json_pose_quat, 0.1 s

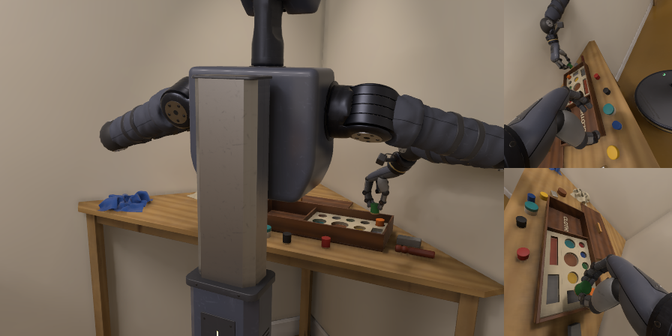R 498 -176 120, 0 0 -100, 54 84 0, 19, tips 15 27 124, 24 62 125, 6 61 125, -10 43 56, -22 42 51. L 367 215 193, 0 0 -100, -18 98 0, 46, tips 15 -16 124, 23 -77 126, 6 -77 125, -10 -40 66, -21 -39 60. Base. Camera -849 -402 550, 87 42 -24, 44 -90 1
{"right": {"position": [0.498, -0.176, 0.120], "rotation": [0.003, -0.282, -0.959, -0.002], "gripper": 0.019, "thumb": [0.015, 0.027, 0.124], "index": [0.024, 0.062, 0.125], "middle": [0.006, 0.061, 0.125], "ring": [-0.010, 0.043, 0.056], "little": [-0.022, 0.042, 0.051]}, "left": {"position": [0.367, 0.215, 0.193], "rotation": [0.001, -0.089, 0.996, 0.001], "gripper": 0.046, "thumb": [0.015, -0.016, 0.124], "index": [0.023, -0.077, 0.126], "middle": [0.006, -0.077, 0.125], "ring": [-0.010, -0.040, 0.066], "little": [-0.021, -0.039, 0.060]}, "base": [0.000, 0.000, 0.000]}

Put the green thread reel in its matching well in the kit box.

{"right": {"position": [0.517, -0.153, 0.120], "rotation": [-0.002, -0.249, -0.969, -0.005], "gripper": 0.004, "thumb": [0.016, 0.040, 0.121], "index": [0.023, 0.054, 0.123], "middle": [0.006, 0.055, 0.123], "ring": [-0.010, 0.042, 0.056], "little": [-0.021, 0.042, 0.051]}, "left": {"index": [0.023, -0.077, 0.125]}}
